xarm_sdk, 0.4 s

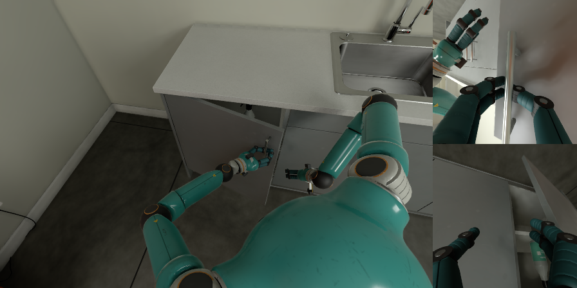R 356 -374 599, 56 -25 -79, 41 91 -1, 86, tips 0 -52 145, 12 51 147, -12 51 147. L 444 -243 753, 5 -97 -23, 100 5 0, 0, tips 0 8 144, 12 -5 146, -12 -5 146. Camera 43 187 1558, 55 -26 -79, -51 -86 -7
right.set_servo_cartesian([356.2, -373.9, 598.8, -179.6, 38.0, 156.2])
right.set_gripper_position(580)
right.move_thumb(0.0, -52.4, 145.4)
right.move_index(11.5, 50.7, 146.9)
right.move_middle(-11.5, 50.7, 146.9)
left.set_servo_cartesian([444.5, -243.2, 753.3, -179.4, 76.4, 93.5])
left.set_gripper_position(0)
left.move_thumb(0.0, 7.7, 144.2)
left.move_index(11.5, -5.2, 145.7)
left.move_middle(-11.5, -5.1, 146.0)

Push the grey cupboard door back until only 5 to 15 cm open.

right.set_servo_cartesian([356.1, -373.9, 598.9, -179.6, 38.0, 156.2])
right.set_gripper_position(582)
right.move_index(11.5, 51.0, 146.9)
right.move_middle(-11.5, 50.5, 146.8)
left.set_servo_cartesian([459.7, -271.1, 753.4, -180.7, 76.9, 96.6])
left.move_thumb(0.0, -13.3, 133.0)
left.move_index(11.5, 10.6, 137.6)
left.move_middle(-11.5, 9.9, 137.8)
